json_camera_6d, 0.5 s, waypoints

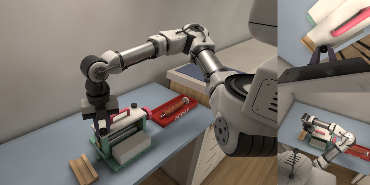R -123 128 588, 0 87 50, 95 -15 27, 24. Base. Camera 555, 0 -87 -50
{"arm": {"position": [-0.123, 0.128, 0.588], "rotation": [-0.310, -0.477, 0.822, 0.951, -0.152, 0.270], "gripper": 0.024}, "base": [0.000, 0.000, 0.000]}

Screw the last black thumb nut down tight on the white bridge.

{"arm": {"position": [-0.122, 0.128, 0.587], "rotation": [0.356, -0.465, 0.811, 0.935, 0.181, -0.306], "gripper": 0.000}, "base": [0.000, 0.000, 0.000]}
